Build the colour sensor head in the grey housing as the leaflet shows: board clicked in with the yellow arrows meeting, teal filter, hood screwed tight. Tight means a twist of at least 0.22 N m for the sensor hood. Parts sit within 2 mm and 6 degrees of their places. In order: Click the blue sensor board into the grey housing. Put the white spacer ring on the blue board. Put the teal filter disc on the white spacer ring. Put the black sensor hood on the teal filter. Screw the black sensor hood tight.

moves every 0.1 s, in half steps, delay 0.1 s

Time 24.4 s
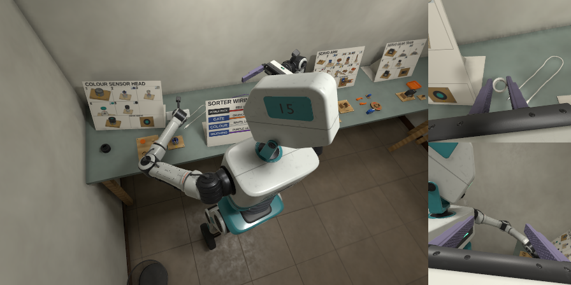C559 R557653411421507439440508580128e639716435 L467767458484576563597501523035e453714348

L504498402499522498500e457474405
L504498402499522498500e466470403
L506498404499524498500
L506500408499522498500
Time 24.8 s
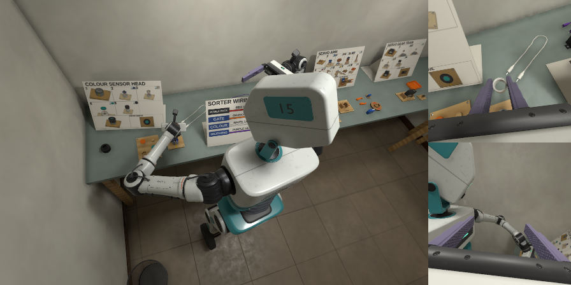C559 R557652411421507439440509580128e639716435 L468765436495576565600501507035e443709326

L506504421497518500500
L503508440497514500500
L501520467500508500500
L500528487500504500500
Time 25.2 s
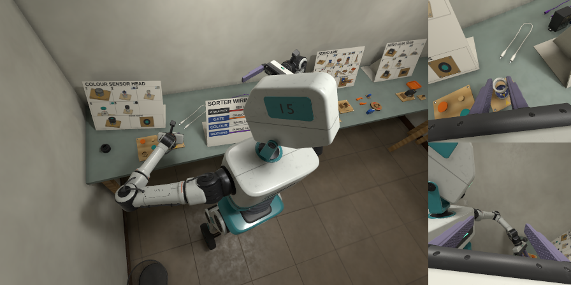C559 R557653411421507439440508580128e639716435 L468766421503577564600501494035e440702309

L500518497
L500506500
hold
hold
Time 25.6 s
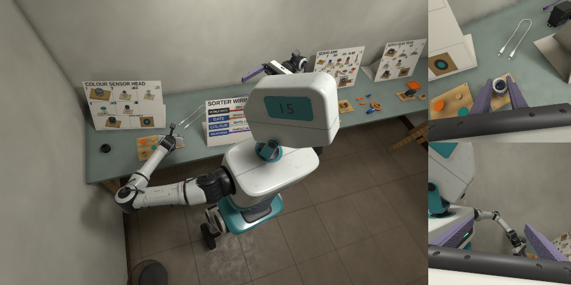C559 R557653411421507439440508580128e639716435 L468770420504577564600501493035e440703308

L500510500
L500520500
L500520500
L500514500
L500512500
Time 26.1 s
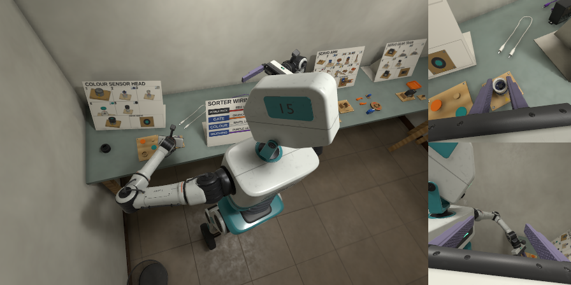C559 R557653411421507439440508580128e639715435 L468773420504577564600501493035e441704308

L500512500
hold
hold
L500500500500500500511
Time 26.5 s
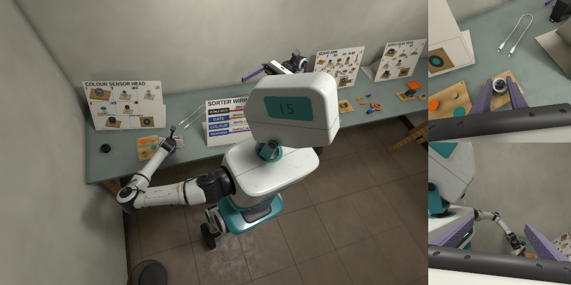C559 R557653411421507439440508580128e639715435 L469775420504577564600501493035e441705308

hold
hold
hold
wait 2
L500496500
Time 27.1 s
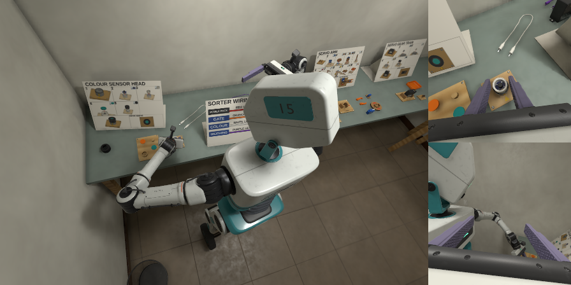C559 R557653411421507439440508580128e639716435 L468775420504577564600501493046e441705308

L500480500
L496460498500500500509
L472454489497496500500
L446458478497490500500
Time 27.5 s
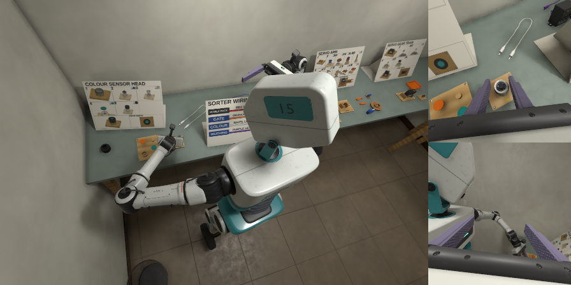C559 R557653411421507439440508580128e639716435 L467769420504577564600501494048e440703307

L425472469496488498500
L411488461494486499500
L405498459493484500500
L408508464493484500500
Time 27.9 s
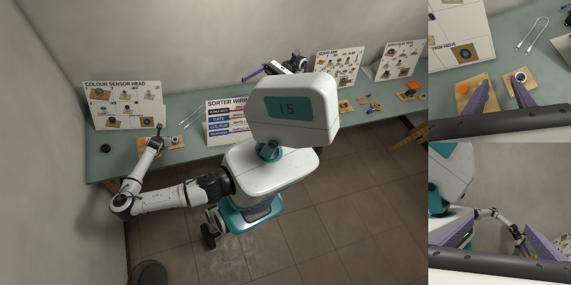C559 R557653411421507439440508580128e639716435 L450764412498579561600500504055e440695299

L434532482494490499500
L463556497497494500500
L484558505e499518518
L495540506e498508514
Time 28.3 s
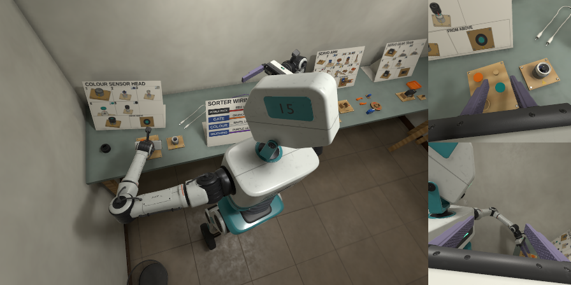C559 R557653411421507439440508580128e639716435 L437773409494581558599500511055e440695297

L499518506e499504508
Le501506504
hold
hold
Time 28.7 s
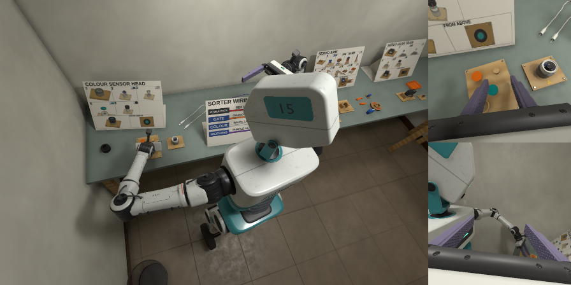C559 R557653411421507439440508580128e639715435 L437776410493581558599500511055e440696300

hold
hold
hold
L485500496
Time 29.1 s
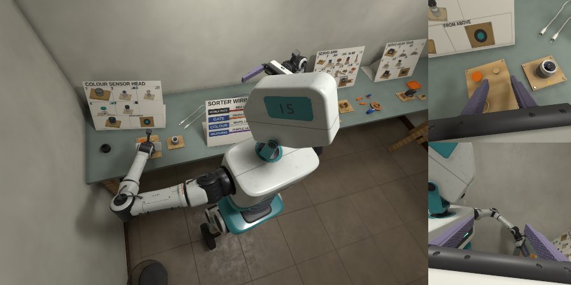C559 R557653411421507439440508580128e639716435 L437776410493581558599500511055e440696300

L467500489502498499500
L452500486502496499500
L445500483500496500500
L453500487
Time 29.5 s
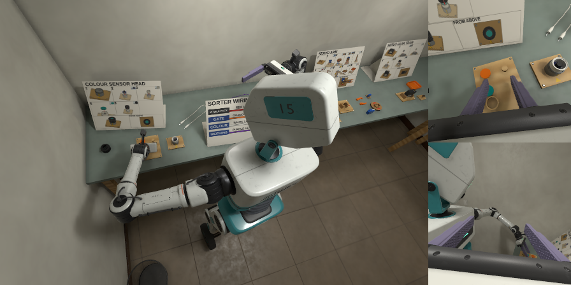C559 R557653411421507439440508580128e639716435 L429776407493581558599499513055e440695298

L468500491500498500500
L484498495
hold
hold
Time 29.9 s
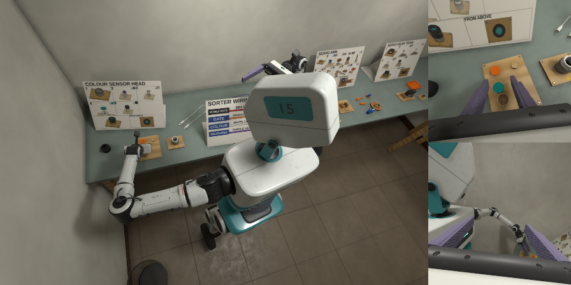C559 R557653411421507439440508580128e639716435 L423776405492581558599499514055e440694297

hold
L494518502500500500489
L488534501
L491532502
L497520500
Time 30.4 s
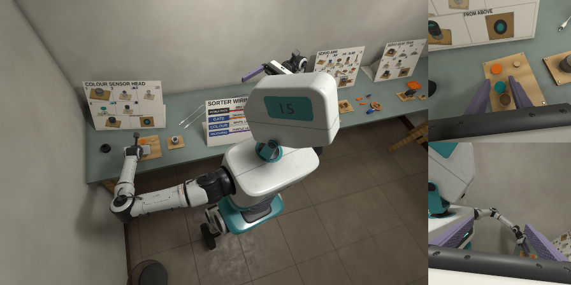C559 R557653411421507439440508580128e639716435 L422781406492581558599499514044e440696298

L502512499
L500508500
hold
hold
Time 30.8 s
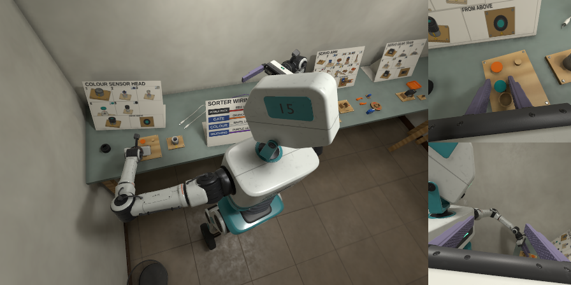C559 R557653411421507439440508580128e639715435 L422783406492581558599499514044e440697299

L500500500500500500481
hold
hold
hold
hold
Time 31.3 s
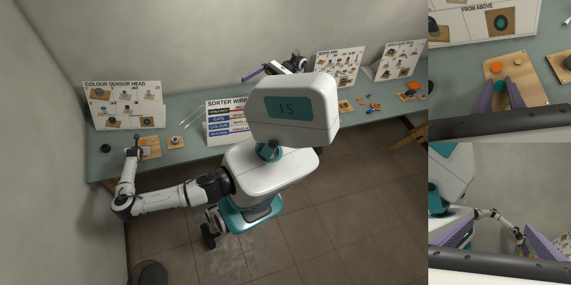C559 R557653411421507439440508580128e639716435 L422783406492581558599499514030e440698299

hold
hold
L500500500500500500490
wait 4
L502480499
L502458499
L504440502
L514432505
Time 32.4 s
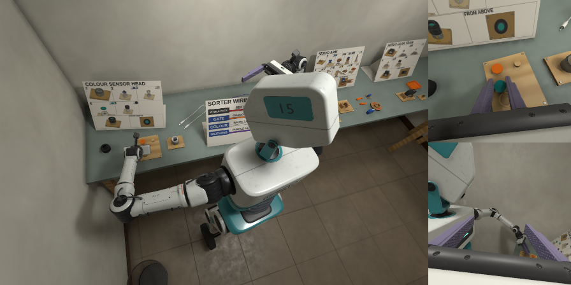C559 R557653411421507439440508580128e639716435 L422779406492581558599499514030e440696298

L541444512500506500500
L568464521500510500500
L585482527500512500500
L591492529500512500500
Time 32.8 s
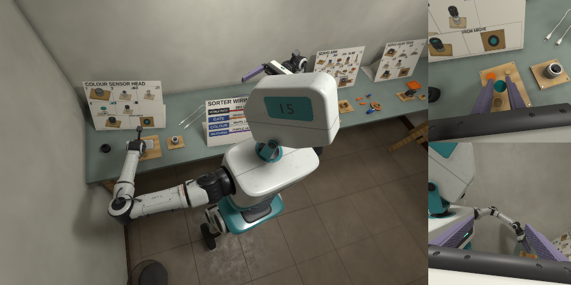C559 R557653411421507439440508580128e639716435 L431767408494581559599500510030e440693296

L593494528500512500500e496510528
L593494528500512500500
L591494529500512500500
L589496529499512498500
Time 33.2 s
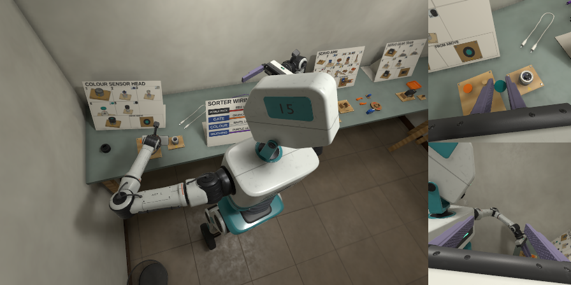C559 R557653411421507439440508580128e639716435 L451765415499581559600500501030e439695302

L574500522499510498500
L555506517502508499500
L530518507
L511524502
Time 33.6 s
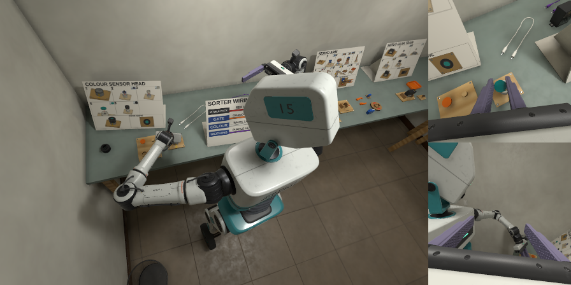C559 R557653411421507439440508580128e639716435 L467765420504581559600500494030e440701310

L501516502
L500506500
hold
hold
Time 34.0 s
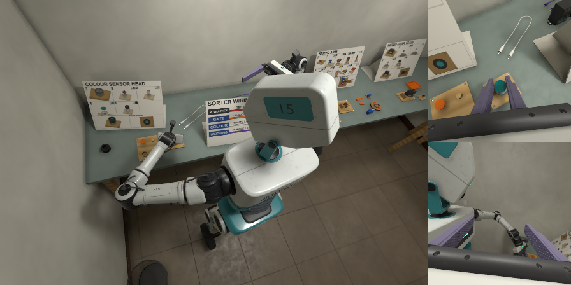C559 R557653411421507439440508580128e639716435 L469768420504581559600499493030e440702311

L498510501
L498518504
L500518503
L500514500
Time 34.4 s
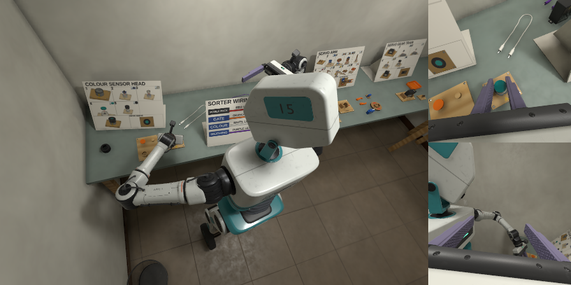C559 R557653411421507439440508580128e639716435 L469771420504581559600499493030e440703311

L500508500
L500502500498500501512
hold
hold
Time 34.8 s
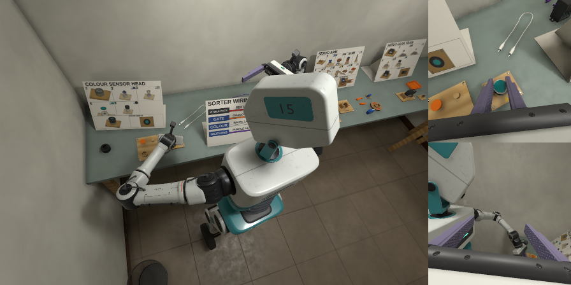C559 R557653411421507439440508580128e639716435 L469772421504581559600500493030e440704312

L500502500
hold
hold
hold
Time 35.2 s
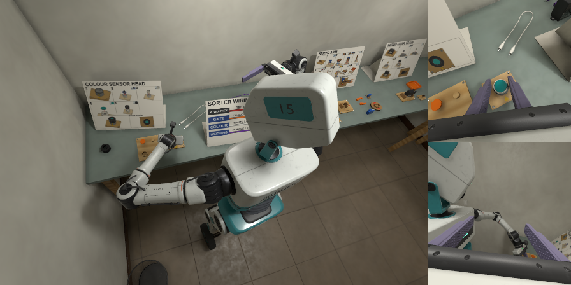C559 R557653411421507439440508580128e639716435 L469773421504581558600500493042e440704312

hold
L497478500500500500536
L490456497500498500500
L456458491503490500500
L419474485503482500500
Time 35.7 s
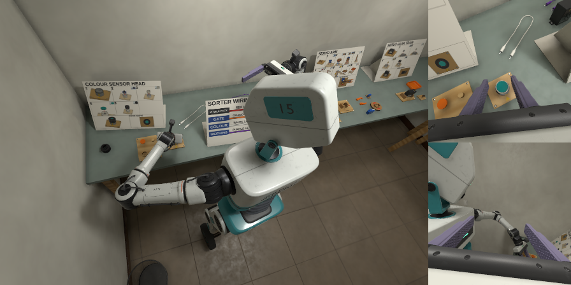C559 R557653411421507439440508580128e639716435 L467766420503581559600500495068e440702311

L398486481502476499500
L391490481503476500500
L390494480501476502500
L392494478501474502500
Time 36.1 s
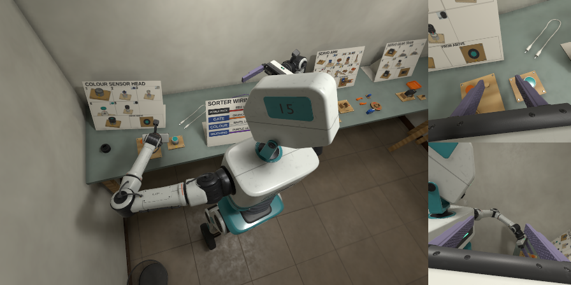C559 R557653411421507439440508580128e639716435 L444763416493580560599500512078e439697303

L392492478503474500500e500478483
L392492478501476502500
L392492478501476502500
L392492478503474500500
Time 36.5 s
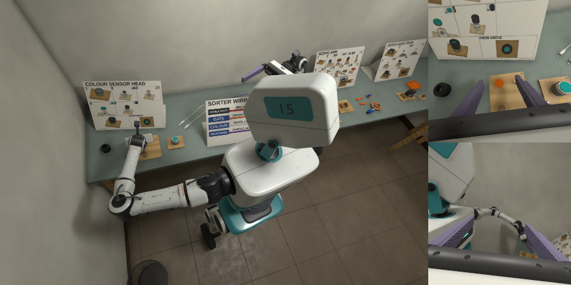C559 R557653411421507439440508580128e639716435 L420762411481579558595500531078e440693299

L392492478502474503500
L393492477502476503500
L392492478501476502500
L392492478503474500500
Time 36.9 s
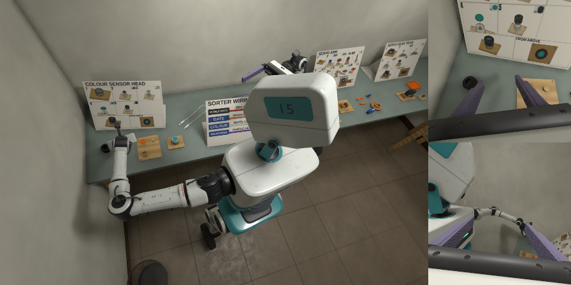C559 R557653411421507439440508580128e639716435 L396760406470578555587500548078e440693299

L393496477504474502500
L397500479502476503500
L421528491501482502500
L447554502501490502500
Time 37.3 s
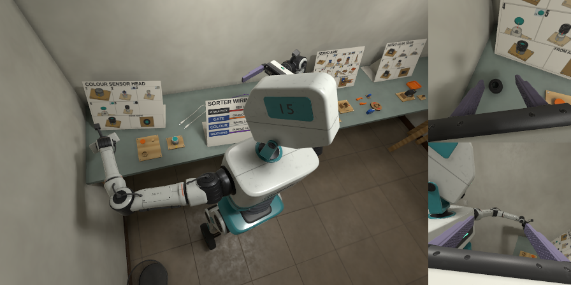C559 R557652411421507439440508580128e639716435 L373760401460577550577499564078e439695304

L470556507500496503500
L488542507
L498522504
L501508502
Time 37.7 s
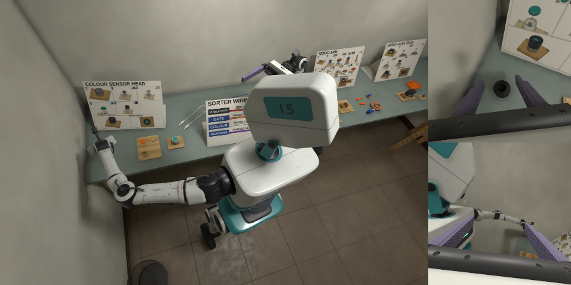C559 R557653411421507439440508580128e639716435 L367770403458576549575499566078e440701311

hold
hold
L500514503500500500488
L501528504
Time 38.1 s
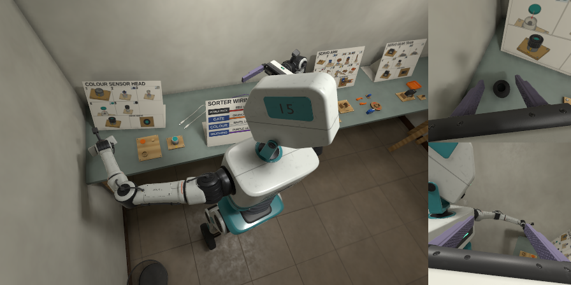C559 R557653411421507439440508580128e639716435 L367771403458576549575500566078e440701312

L501536504
L498536501
L500532500
L502530499
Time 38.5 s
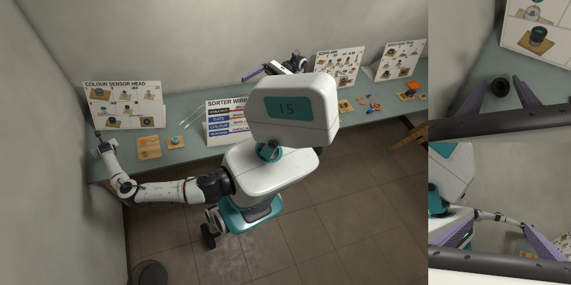C559 R557653411421507439440508580128e639716435 L367779403458576549575500566066e440704315

L500524500
L500518500
hold
L500502500
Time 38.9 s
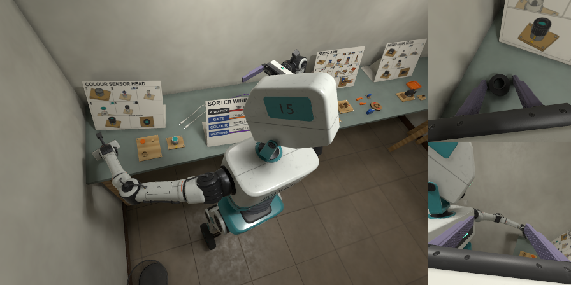C559 R557653411421507439440508580128e639716435 L367784404458576549575500566066e441707316

hold
L500500500500500500460
L500500500500500500460
L500500500500500500460
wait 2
L500500500500500500460
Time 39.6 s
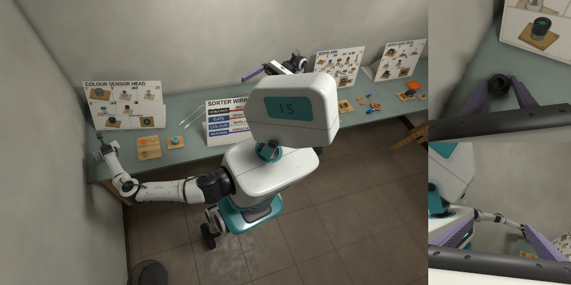C559 R557653411421507439440508580128e639716435 L367784404458576549575500566049e441707316

L500500500500500500490
L500500500500500500490
L500500500500500500490
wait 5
L500478500
L500454500
L506434501
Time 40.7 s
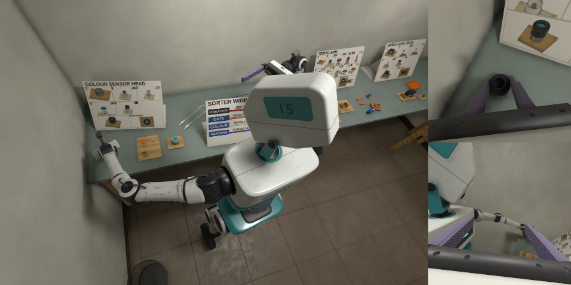C559 R557653411421507439440509580128e639716435 L367780404458576549575500566049e441706316

L517426502e490460473
L546442508499508498500
L578466514499518498500
L598486517500522500500
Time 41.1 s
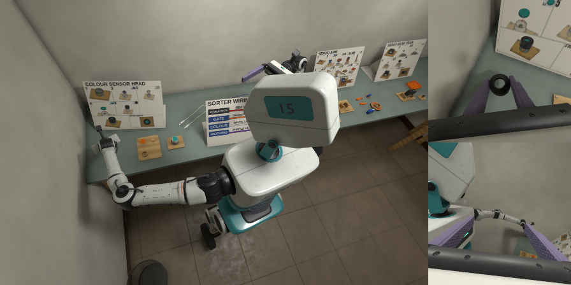C559 R557653411421507439440508580128e639715435 L375767405460577550578500563049e439699309

L603494518502522499500
L606498518500520497500
L606498518499520498500
L606498518500522500500
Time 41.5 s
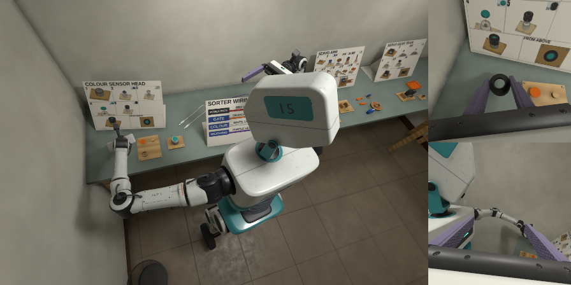C559 R557653411421507439440508579128e639715435 L397765409468576556587500550049e439695302

L606498518500522500500
L606498518500520497500
L605498517500520497500
L605496517500522500500
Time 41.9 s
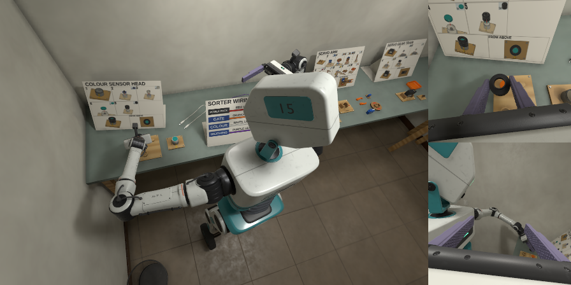C559 R557653411421507439440508579128e639715435 L421765413477576560593500536049e440695299

L606496518500522500500
L606498518499520498500e498506517
L605498517499520498500
L603496518500520500500
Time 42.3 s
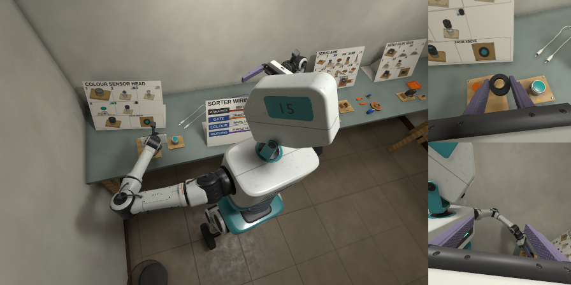C559 R557653411421507439440508580128e639715435 L444764417487577563598500520049e440696301

L602498516502520499500
L588500514502518499500
L567506510499514498500
L539518506499508498500
